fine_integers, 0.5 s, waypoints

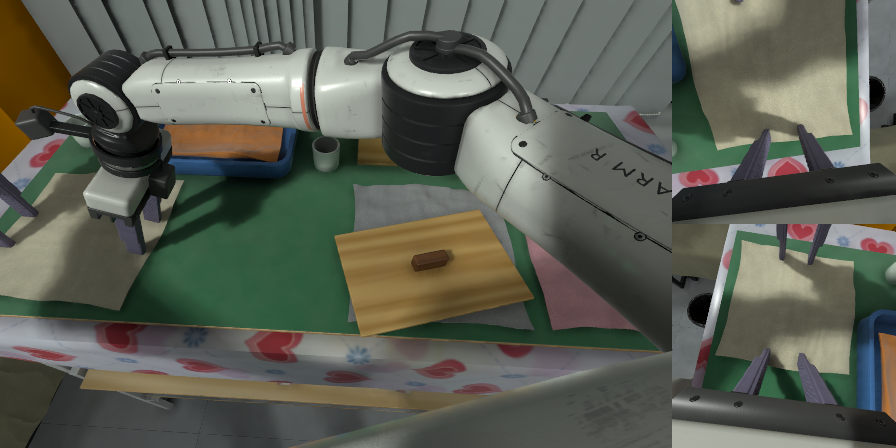R 503 213 34, 11 33 -94, 96 -29 1, 51. L 565 422 30, 0 1 -100, -96 28 0, 50. Base. Head -12 53. Camera 142 -16 458, 58 -13 -80, -22 -98 0
50343,21309,3407,-23294,-17310,-4256,5059,56451,42234,2958,-18757,25104,57,4956,0,0,0,-2172,9297

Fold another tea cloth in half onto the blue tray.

50416,21505,2853,-23294,-17309,-4252,4758,56462,42229,2393,-18753,25107,57,4956,6,9,-1,-2172,9297
